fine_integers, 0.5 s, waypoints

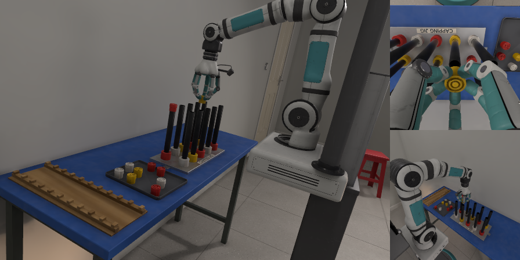R 457 -22 302, 0 0 -100, 81 58 0, 25, tips 0 -19 145, 19 -6 145, 12 17 145, -12 17 146, -19 -6 145. Base. Camera -24 1056 475, 40 -88 -26, -88 -45 17
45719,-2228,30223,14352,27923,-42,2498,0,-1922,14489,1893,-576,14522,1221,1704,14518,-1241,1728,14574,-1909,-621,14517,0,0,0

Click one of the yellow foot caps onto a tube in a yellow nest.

45795,-2375,28184,14375,27900,-42,1052,0,767,12601,-1850,644,11273,-1078,-1501,11401,1183,-1613,11275,1800,672,11414,-10,43,-1
